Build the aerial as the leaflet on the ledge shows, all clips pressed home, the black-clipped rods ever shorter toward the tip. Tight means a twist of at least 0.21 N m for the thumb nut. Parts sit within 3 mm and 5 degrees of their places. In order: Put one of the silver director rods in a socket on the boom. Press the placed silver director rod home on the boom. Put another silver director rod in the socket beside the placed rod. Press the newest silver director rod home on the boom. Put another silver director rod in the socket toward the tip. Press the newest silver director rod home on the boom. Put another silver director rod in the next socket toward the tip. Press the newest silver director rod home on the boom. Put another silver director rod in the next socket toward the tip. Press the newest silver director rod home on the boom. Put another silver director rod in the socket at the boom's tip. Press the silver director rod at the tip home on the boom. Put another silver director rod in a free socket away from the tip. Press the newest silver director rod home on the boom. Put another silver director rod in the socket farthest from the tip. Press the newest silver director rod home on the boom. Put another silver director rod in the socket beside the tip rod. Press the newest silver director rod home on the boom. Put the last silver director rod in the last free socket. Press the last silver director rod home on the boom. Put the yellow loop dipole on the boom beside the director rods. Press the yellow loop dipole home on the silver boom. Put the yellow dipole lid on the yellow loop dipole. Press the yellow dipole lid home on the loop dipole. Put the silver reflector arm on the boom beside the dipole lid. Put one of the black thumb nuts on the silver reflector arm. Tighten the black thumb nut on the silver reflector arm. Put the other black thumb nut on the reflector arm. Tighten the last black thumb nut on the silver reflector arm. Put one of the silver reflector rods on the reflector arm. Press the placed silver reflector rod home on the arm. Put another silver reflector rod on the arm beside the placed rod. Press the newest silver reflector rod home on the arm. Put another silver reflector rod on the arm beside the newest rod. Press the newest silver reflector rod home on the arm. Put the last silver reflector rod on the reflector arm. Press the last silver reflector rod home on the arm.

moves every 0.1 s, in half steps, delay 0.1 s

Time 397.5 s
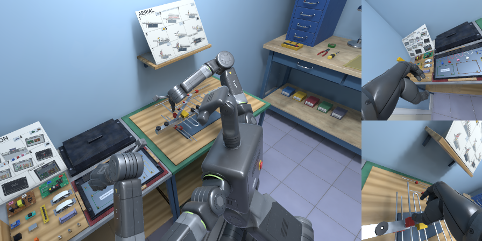C541 R476677491497598521484479596029t518514626i515573626m507543574r490540566l478539560e545623501 L429653348491600504591510461035t515478624i523428625m506428625r490460566l479461560e463659278

R498534606494512500500
R514536608492514500500e533538535
R528538605492516500500e541536532
R538540603492518500500e543538530
R540546601490522500500e537542529
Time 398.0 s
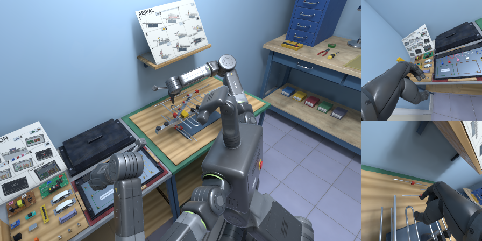C541 R476685517500599515496485599023t515520625i515573626m507543574r490540566l478539560e552632510 L429653349491600504591510461035t515478624i523428625m506428625r490460566l479461560e464658278

R536552599490524502500e527540523
R530558597490526502500e517548523
R528560593492528502500e507556524
R529558589494528502500e501546518
R533556585494526502500e505544516
